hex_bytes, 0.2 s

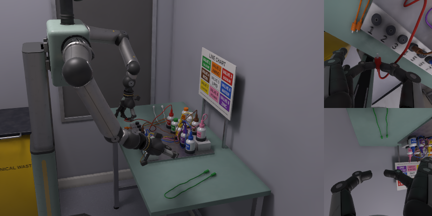R 72 765 1350, 75 47 46, -53 1 85, 24, tips 0 -22 129, 23 99 132, 0 20 131, -23 102 129. L -175 881 1909, -5 100 -4, 72 1 -69, 6, tips 0 13 128, 23 -78 145, 0 -11 131, -23 -78 145. Base. Camera 993, 1 39 92, 100 -3 0

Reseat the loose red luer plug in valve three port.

800800800800800800CFA80080080080080080080080080080080080081183372879F63F5B6FFF800800800800800800800800800800800800800800800
